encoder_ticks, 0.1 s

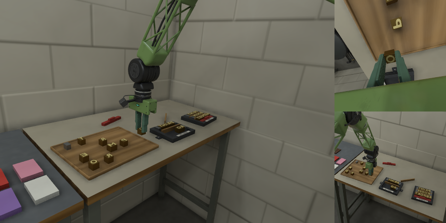R joints -1 57 92 1 31 -91, 943 16 60, 0 0 -100, 100 3 0, 24. Torso joints 816. Base. Camera 370 531 395, 62 -72 -30, -74 -67 8
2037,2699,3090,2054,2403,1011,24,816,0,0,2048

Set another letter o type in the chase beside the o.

2075,2696,3099,2044,2399,993,13,816,0,0,2048
